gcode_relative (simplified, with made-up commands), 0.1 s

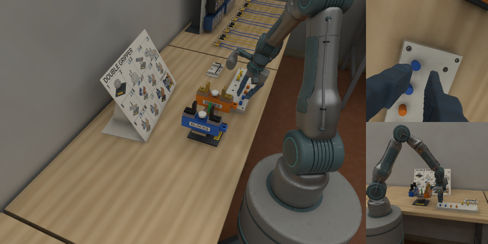R 394 -327 944, 25 6 -97, 94 22 26, 21. Base. Camera 10 661 1695, 42 -61 -67, -81 -59 3

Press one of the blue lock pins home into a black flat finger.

G91 G1 X0.3 Y0.0 Z-8.2
